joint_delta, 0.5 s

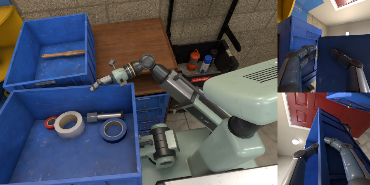R joints -55 122 113 61 -65 114, 235 432 1442, -32 94 -15, 33 -5 -94, 16, tips 0 -9 145, 12 7 146, -12 41 145. L joints 90 74 48 146 -83 82, 184 707 1257, 55 35 76, -81 2 58, 37, tips 0 27 145, 12 -27 146, -12 -27 146. Torso joints 692. Camera -186 284 2017, 55 -4 -84, -13 -99 -4

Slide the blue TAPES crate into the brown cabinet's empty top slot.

R503489494539518510485t500522486i500480490m500470495 L484527504504532503501t500501500i500500500m500500500
